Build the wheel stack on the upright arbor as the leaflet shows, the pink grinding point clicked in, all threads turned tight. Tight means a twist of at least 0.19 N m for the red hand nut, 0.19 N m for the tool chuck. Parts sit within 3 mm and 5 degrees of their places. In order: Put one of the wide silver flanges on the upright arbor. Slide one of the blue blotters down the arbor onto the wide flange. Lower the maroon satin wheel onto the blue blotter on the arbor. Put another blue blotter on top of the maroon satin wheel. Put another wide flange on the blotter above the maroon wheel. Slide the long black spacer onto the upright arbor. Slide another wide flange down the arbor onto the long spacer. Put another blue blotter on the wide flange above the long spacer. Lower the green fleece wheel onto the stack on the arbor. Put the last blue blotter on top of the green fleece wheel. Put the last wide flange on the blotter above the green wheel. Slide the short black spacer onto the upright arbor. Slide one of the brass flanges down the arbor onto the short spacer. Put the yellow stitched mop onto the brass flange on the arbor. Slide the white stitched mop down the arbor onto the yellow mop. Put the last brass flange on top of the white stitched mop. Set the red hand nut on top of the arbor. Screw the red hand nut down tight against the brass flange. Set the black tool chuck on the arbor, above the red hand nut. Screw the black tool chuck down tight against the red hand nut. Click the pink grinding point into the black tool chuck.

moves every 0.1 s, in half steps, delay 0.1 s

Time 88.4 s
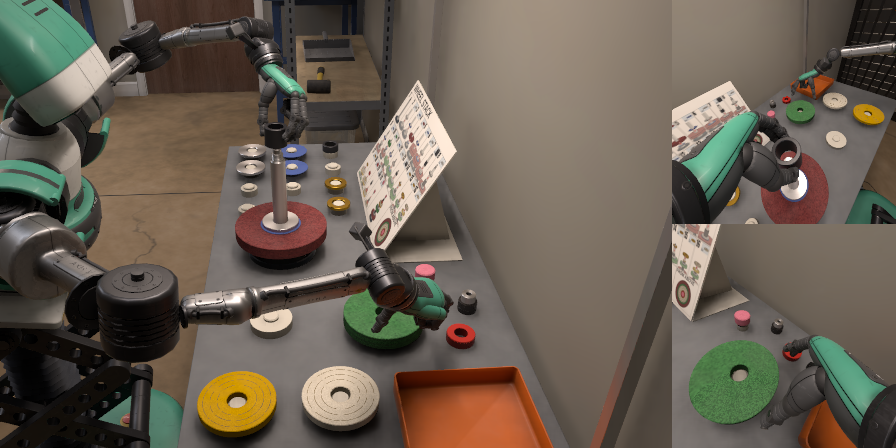C532 R530673458486594531591500541096t515488623i524605624m506606625r490540566l479539560e439618397 L469623539480588456410500543038t516482624i524428625m505428625r490457556l478458551e387602614

L501532502503500496500e495502503
L500528500
L498520501
L498516501
L496508502t501470492
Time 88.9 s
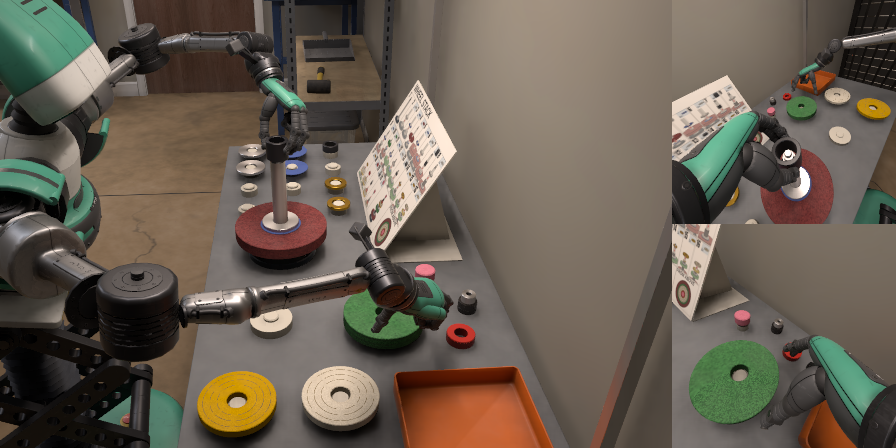C532 R530674458486594531591500541096t515488623i524605624m506606625r490540566l479539560e439618397 L469631539481588457410501543038t515482624i524428625m505428625r490457556l478458551e386603615

L495506503
L499502503
L504502503
L506502499
L504500494
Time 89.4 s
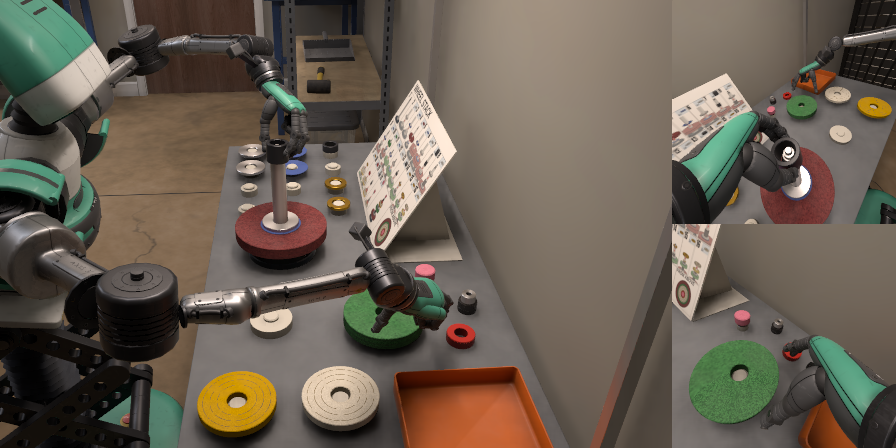C532 R530673458486594531591500541096t515488623i524605624m506606625r490540566l479539560e439618397 L470632539481588457410501543038t514482624i524429625m506428626r490457556l478458551e386604615

L499500494
L495500496
L494498501
L494496505
L497498504
